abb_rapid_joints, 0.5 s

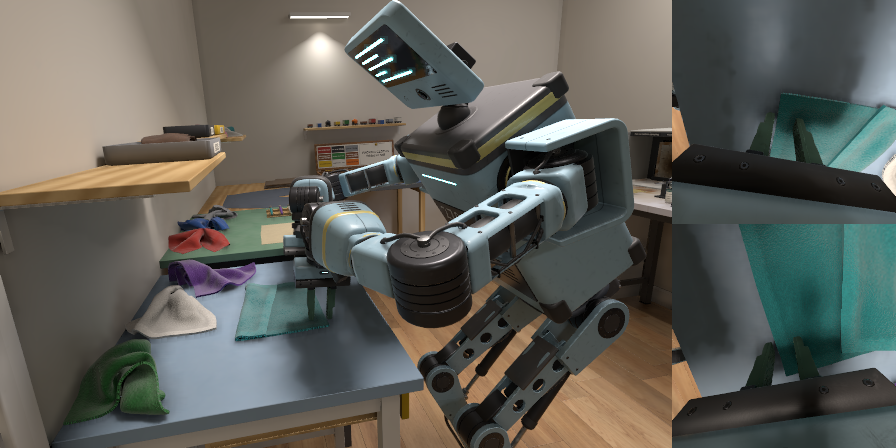R joints 104 36 -78 112 -105 83 -17, 484 -96 776, 8 22 -97, 100 -1 8, 27. L joints 108 29 -83 110 74 -87 -11, 475 71 775, 8 -11 -99, 100 0 8, 27. Torso joints 309. Base. Camera 570 818 1162, -18 -95 -25, -98 19 -5
T_ROB_R: MoveAbsJ [103.6,36.3,-77.5,111.7,-105.1,83.0,-17.3], vmax, fine, tool0;
T_ROB_R: g_MoveTo 27.4;
T_ROB_L: MoveAbsJ [108.2,29.3,-83.2,110.0,74.1,-87.0,-10.6], vmax, fine, tool0;
T_ROB_L: g_MoveTo 27.1;
Set_torso [309.4];
Set_base [0.0,0.0,0.0];

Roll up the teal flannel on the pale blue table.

T_ROB_R: MoveAbsJ [103.5,35.9,-77.6,110.6,-105.2,82.7,-18.0], vmax, fine, tool0;
T_ROB_R: g_MoveTo 11.4;
T_ROB_L: MoveAbsJ [108.1,29.1,-83.1,108.7,74.4,-86.8,-11.5], vmax, fine, tool0;
T_ROB_L: g_MoveTo 13.1;
